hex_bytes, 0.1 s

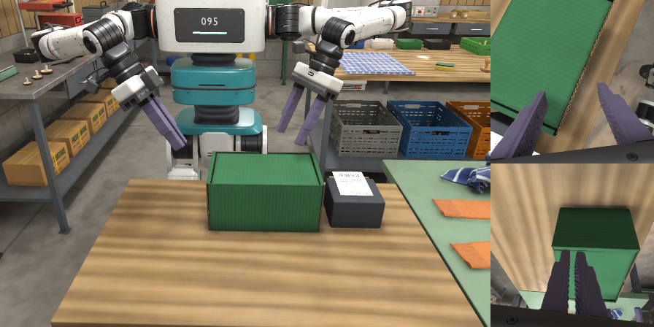R -144 361 782, 54 84 -9, 17 0 99, 8. L 117 389 897, -38 91 -16, -51 -7 86, 68. Base. Camera 1387, 0 47 88, 100 -1 0

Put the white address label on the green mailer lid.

800800800800800800EE47A479E7A073C82C630784800800800
